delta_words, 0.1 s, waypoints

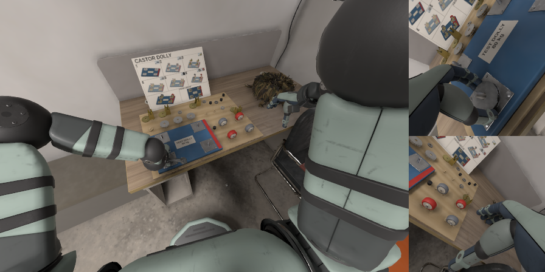R 263 343 361, 0 100 0, -22 0 97, 81, tips 13 -10 103, 18 89 104, 3 90 105, -11 90 102. L -164 552 298, 0 100 0, 25 0 -97, 48, tips 13 -9 105, 20 -70 105, 5 -69 105, -9 -36 47. Base. Camera 594, 0 79 61, 100 0 0

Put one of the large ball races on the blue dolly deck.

R right 0 L right 0 tipaway 0 open 1t500500500i500499500m500499500r500500501
